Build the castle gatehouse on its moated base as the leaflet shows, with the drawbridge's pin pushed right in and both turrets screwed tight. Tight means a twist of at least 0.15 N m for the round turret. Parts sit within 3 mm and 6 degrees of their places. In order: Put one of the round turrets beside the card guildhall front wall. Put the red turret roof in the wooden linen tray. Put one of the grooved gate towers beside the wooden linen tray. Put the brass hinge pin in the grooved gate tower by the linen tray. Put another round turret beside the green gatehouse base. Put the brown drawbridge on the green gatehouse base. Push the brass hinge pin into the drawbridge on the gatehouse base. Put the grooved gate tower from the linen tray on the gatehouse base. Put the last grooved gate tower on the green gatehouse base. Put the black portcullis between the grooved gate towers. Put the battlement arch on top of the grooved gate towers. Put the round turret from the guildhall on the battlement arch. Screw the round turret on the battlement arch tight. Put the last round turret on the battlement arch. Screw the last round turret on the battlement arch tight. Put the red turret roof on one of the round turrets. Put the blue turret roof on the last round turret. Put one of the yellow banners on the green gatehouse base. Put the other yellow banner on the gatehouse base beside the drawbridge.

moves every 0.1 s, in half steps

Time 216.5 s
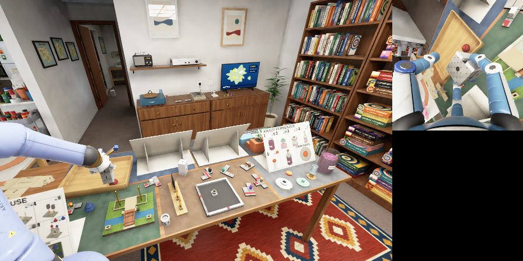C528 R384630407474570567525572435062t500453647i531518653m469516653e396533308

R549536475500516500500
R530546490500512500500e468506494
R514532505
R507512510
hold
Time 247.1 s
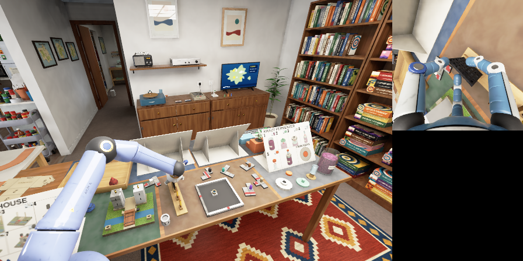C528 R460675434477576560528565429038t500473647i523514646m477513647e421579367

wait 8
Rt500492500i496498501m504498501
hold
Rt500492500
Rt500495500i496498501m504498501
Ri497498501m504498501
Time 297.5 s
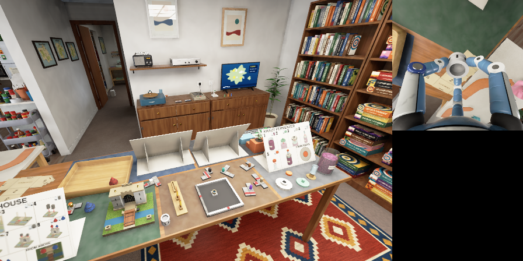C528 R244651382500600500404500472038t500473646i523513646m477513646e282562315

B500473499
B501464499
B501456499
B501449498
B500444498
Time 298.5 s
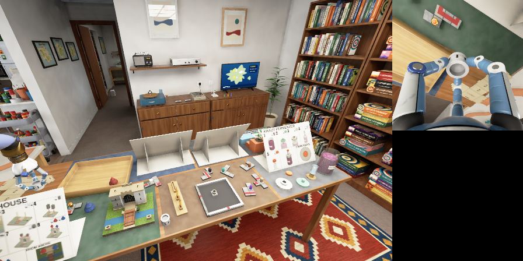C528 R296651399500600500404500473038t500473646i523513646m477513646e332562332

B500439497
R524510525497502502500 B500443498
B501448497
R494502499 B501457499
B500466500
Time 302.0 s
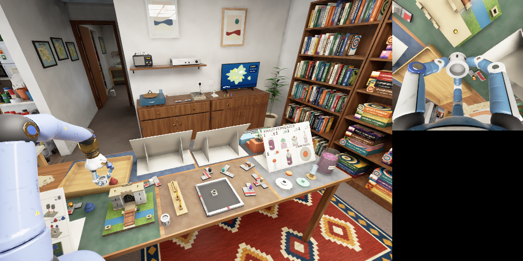C528 R378648403498600502423500436038t500473646i523513646m477514646e393544337

R586530488499478498500e521484482
R564536492499482498500e510492490
R536532498500488500500e501494492
R516520501
hold
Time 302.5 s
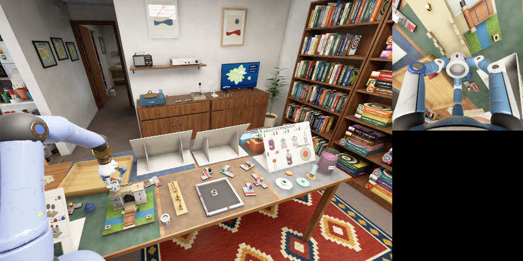C528 R390655401498600502431500427038t500473646i523513646m477514646e398544338

hold
hold
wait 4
R502506499498500497500
R499508496
R500508497496502498500m513492494
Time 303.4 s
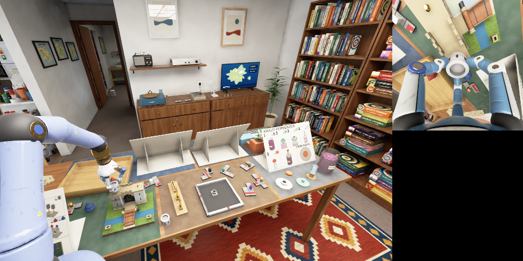C528 R390655400499600501431501428038t500473646i523513646m477514646e397544338

hold
R502508503
R501510504
R500512503
R501512504
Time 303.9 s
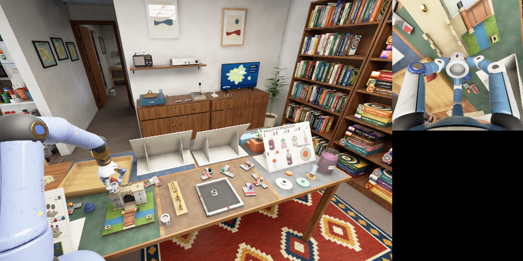C528 R389657399499600500430500428038t500473646i523513646m477513646e397545339

R502512503
R502510503
hold
hold
hold
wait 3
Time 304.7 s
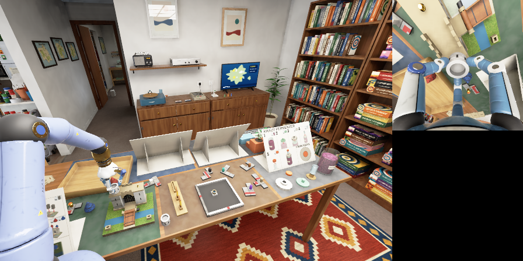C528 R390658399499600500430500428037t500473646i524513646m478513646e397545339

R502504503500544500500
R502504503500588500500
R504504502500608500500
R503504500500610500500
R504504499500610500500
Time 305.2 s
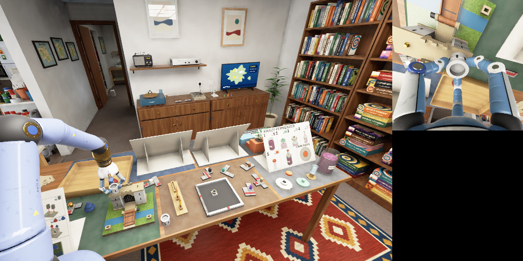C528 R390658399499600501400499500038t500473646i523513646m477514646e393546338

R503504498500610500500e461494475
R503504498500610500500
R500504497500610500500
R500502497500610500500
R499502496500610500500
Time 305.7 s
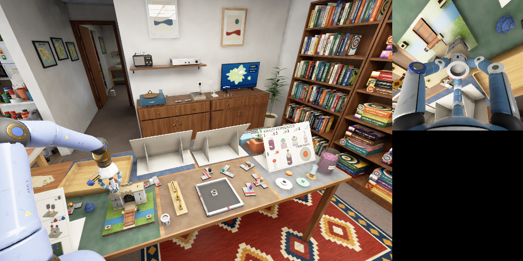C528 R390658399499600502445498584038t500474645i522515646m476515646e385547337

R498502497498610501500e455500474
R498502497498610501500
R496502498500610500500t500507498i489490495m514489493
R496502498500610500500
R494502499500610500500
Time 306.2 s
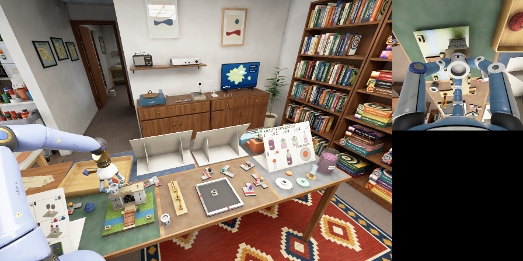C528 R390658398500600501541499591038t500475646i523515646m477515646e376550336

R494502499498610501500
R496500501500610503500e450512473
R494500502501610502500
R492500503500610500500
R494500505500610500500
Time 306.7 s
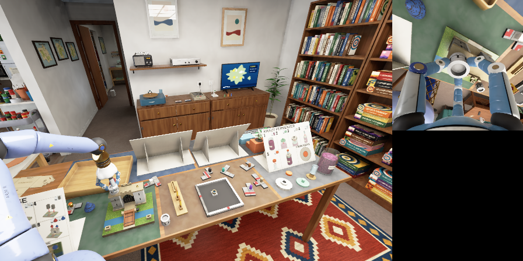C528 R389658398500600501599500515038t500475646i524515646m477515646e366556335

R495500506500610500500
R495500506500610500500
R495500506501608502500e454524475
R496500508501608502500
R496498508501610502500
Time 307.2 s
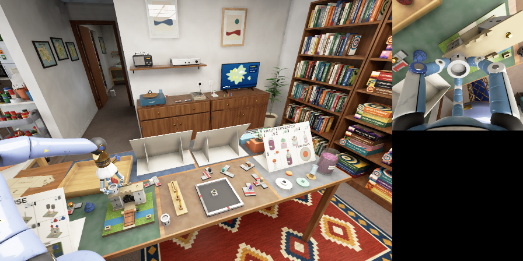C528 R389659399500600501567501425038t500475646i524514647m478515646e358564336

R496498508500610500500i486492494
R497498510500610500500
R499498508501610502500e460528477
R500498507501610502500
R501498504501602502500
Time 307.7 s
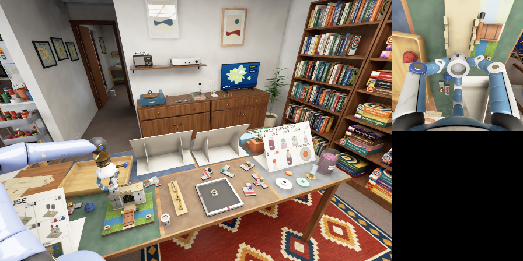C528 R389659399500600501474501403038t500474646i524514647m478514646e351572336

R501498504500566500500
Rm512491494
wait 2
Rt500504498i493496497m506495497
Rt500499500i500499500m500499500
Ri501500500m499500500
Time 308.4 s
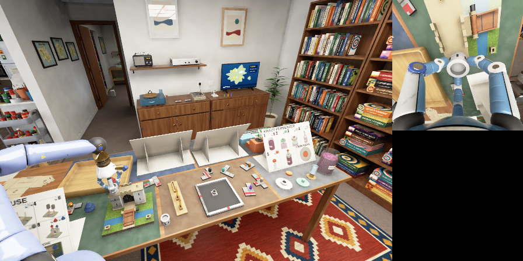C528 R389658399500600501456501410040t500472646i526514647m477514646e350575336

Rt500499500i501501500m499501500
Rt500498500i501501500m498501500
Rt500497500i502501500m498501500
Rt500495500i504503499m495502500
Ri503502499
Rt500497500i501501500
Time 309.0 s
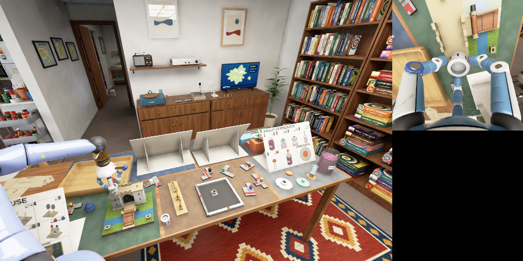C528 R389658399500600501456501410049t500467647i529517646m473516646e350574336

Rm498501500
hold
R502504499
R502504499498476501500
R500504500498432501500e495476471
R501504504500398500500
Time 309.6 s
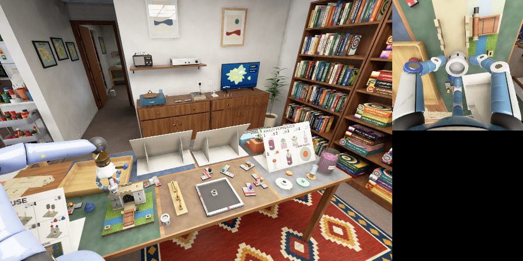C528 R389658399499600500476500403052t500466647i529517647m471517646e351572336

R502504503500386500500
R502502503499386498500e512460473
R502502503499386498500
R501504504500386500500
R504504505500386500500e519460476
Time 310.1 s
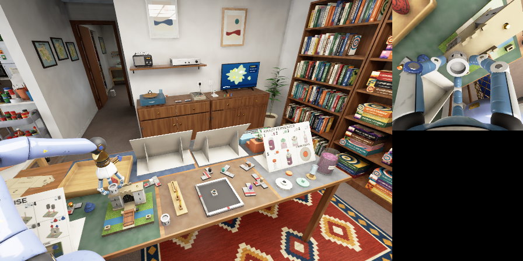C528 R389658399500600501571501430052t500466647i529517647m471517646e358563336

R504504505500386500500
R501504504499386498500
R502502503499384498500e523462478
R504502505500384500500
R501504504498386501500
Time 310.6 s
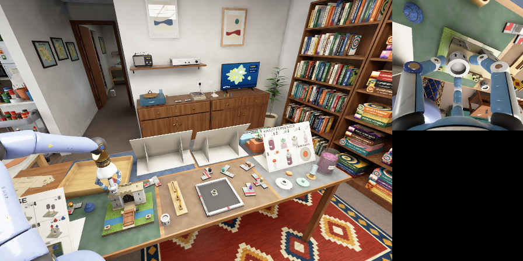C528 R389658399500600501597500526052t500466647i529517647m471517646e367556336

R501504504498386501500
R501504504500386500500e524470479
R502504503499386498500
R502504503499386498500
R504502505498386501500
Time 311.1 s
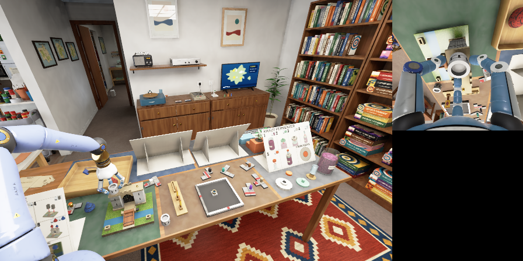C528 R389658399500600501527499596052t500466647i529517647m471517646e376550336

R504502505498386501500
R502504506499386498500
R501504504499386498500e520482483
R501504504498386501500
R502504503498386501500
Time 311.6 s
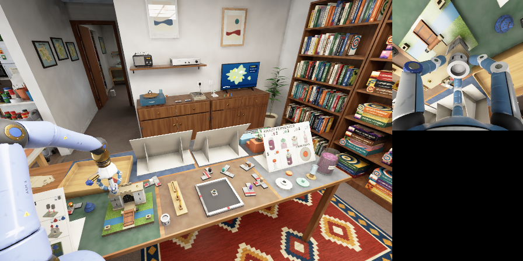C528 R389658399499600501431499573052t500466647i529517647m471517646e385547337

R502504503500386500500
R501504504499386498500
R501504504499386498500e515486486
R501504504497386500500
R501504502498386501500
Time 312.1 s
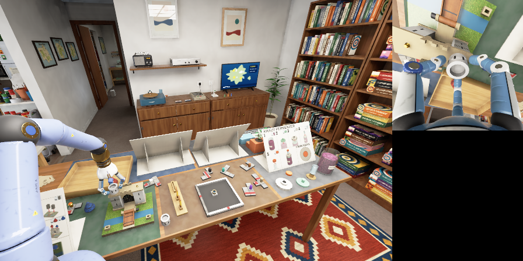C528 R389658399500600500403500478052t500466647i529517647m471517646e393546338

R502502503500386500500
R502502503500386500500
R502504503497386500500
R502504503497386500500e513490488
R501504504500410500500
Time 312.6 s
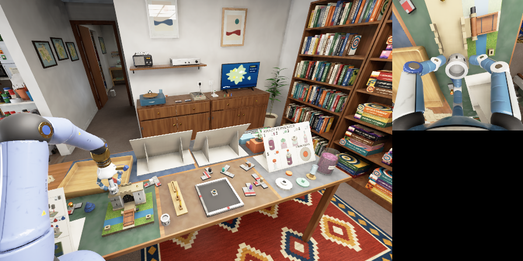C528 R389658399500600500469500405052t500466647i529517647m471517646e400545339

R501504504500454500500
hold
hold
hold
Rt500505500i495497500m504497500
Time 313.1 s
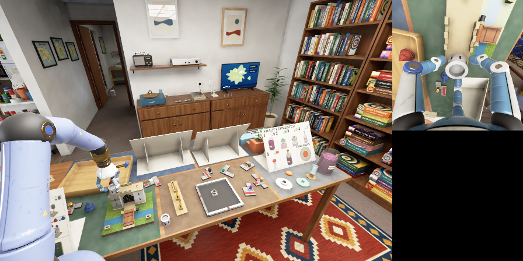C528 R389658399500600501489501401051t500466647i529517647m471517646e401545339

hold
Rt500505500i495497500
Rt500505500i495497500m504498500
Rt500500499i495497500m501500500
Ri495497500m499500500
Rt500505498i495497497m505497498
Rt500510497i490495495m511494496
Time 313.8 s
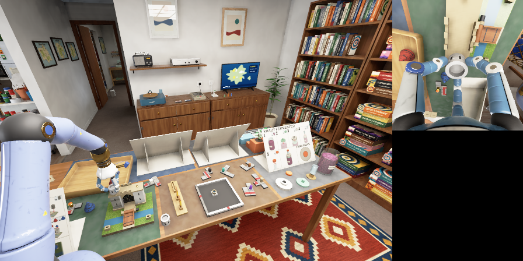C528 R389658399500600501489501401040t500471646i522513647m474515646e401545339

Rt500514496i486493493m516491494
Rt500512496
R501502502500524500500m514491494
R501502502500568500500
R500502503500602500500
R501502504500614500500
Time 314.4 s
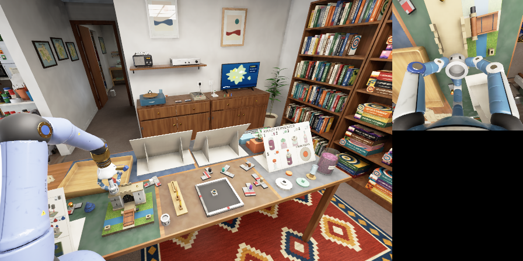C528 R389658399500600500450500414038t500472646i522512646m475515646e399545339

R501502504501616502500e460492477
R501500504500614500500
R502500503500614500500
R502500503500614500500
R502500503502614499500
